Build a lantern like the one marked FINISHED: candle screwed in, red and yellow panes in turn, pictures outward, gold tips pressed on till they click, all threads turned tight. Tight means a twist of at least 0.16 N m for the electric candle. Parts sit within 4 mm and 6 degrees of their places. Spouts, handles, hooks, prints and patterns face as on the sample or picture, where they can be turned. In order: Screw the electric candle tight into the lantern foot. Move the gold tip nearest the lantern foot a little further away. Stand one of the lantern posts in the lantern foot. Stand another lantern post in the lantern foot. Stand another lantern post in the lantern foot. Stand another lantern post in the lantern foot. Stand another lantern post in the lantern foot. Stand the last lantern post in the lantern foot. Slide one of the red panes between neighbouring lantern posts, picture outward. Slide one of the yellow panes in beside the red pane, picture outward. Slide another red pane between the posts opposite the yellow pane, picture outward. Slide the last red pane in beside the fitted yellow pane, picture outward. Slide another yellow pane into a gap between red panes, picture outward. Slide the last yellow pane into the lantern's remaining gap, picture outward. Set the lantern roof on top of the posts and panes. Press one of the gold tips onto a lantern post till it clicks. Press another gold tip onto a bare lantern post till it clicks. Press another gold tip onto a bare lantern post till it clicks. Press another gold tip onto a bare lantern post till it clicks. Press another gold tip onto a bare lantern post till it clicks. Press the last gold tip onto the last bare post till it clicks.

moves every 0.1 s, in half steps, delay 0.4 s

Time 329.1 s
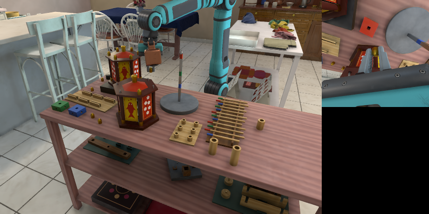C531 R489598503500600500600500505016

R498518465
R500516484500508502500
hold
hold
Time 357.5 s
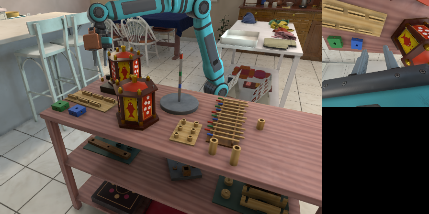C531 R427593507499596473600499493036

R458540632515546496500
R472540639514544493500
R482538642514544493500
R494538645512542493500
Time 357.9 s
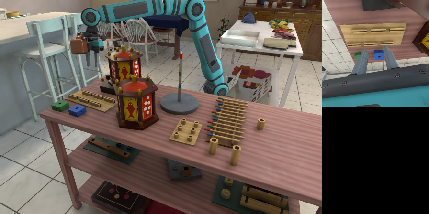C531 R413600524494598482594499467036

R500538644512542493500
R507546642512540493500
R509558632510536492500
R509578605508528494500
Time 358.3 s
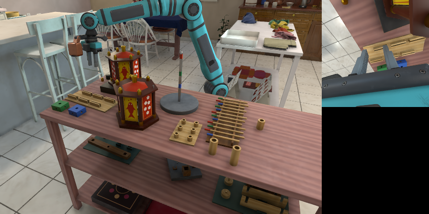C531 R408607547495599491583499444036

R508592576505520495500
R506596543505512497500
R504586519
R502558507
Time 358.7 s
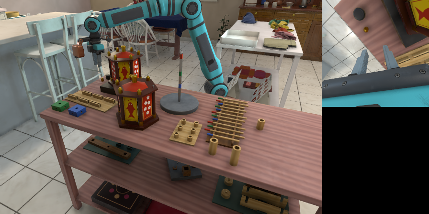C531 R408615569498600498568499427036

hold
R502506500
hold
hold
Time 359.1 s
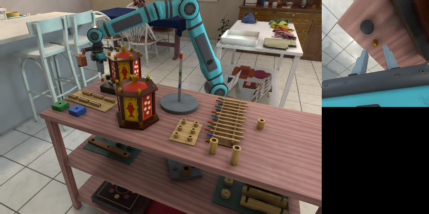C531 R408631576500600500563500422036

R502508499
R504520499
R504534499
R504542499
R502538500
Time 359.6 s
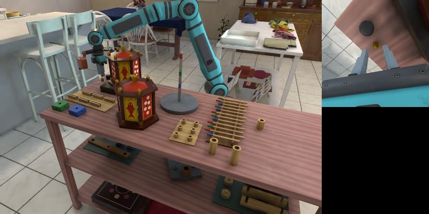C531 R408633577500600500563500422036

R502530500
R501516502
hold
hold
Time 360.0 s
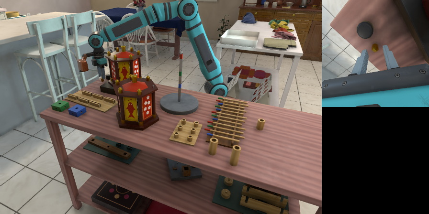C531 R409638576500600500563500422036

hold
R502498500500500500464
hold
hold
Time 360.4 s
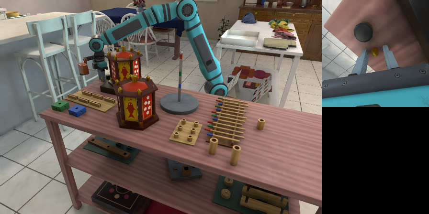C531 R409642576500600500563500422036

R502496500
hold
hold
R502486500
R502466500
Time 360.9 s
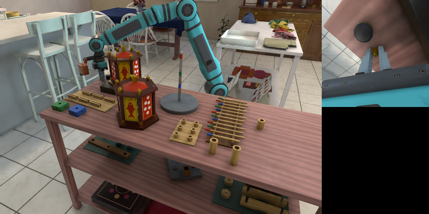C531 R409642576500600500563500422016

R502434500
R502404500
R503380497
R505368487
R507368465500502500500
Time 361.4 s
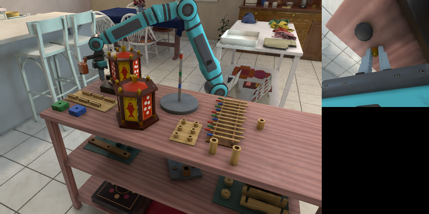C531 R409640576500600500563500422016

R511382437500504500500
R514404407
R520428385500506500500
R525448372498506500500
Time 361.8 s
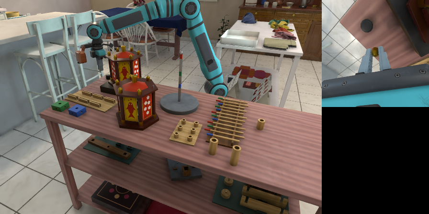C531 R409621575500600500563500422016

R526462366498508500500
R531468365498508500500
R535472366500508500500
R540470368500508500500
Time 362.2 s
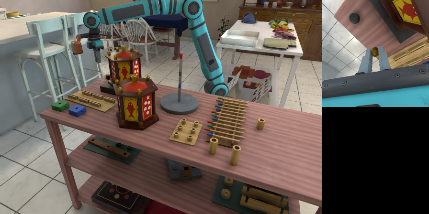C531 R411606560500600501561501420016

R546470369
R552470371498508500500
R559468374498508500500
R567468378498508500500
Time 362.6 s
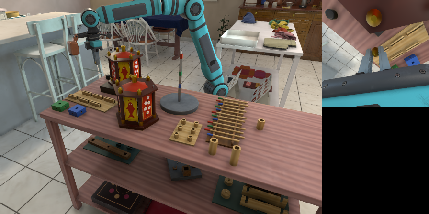C531 R416601538500600501557500418016

R576468383498508501500
R583468388500508502500
R591468395500508500500
R598468402500508500500
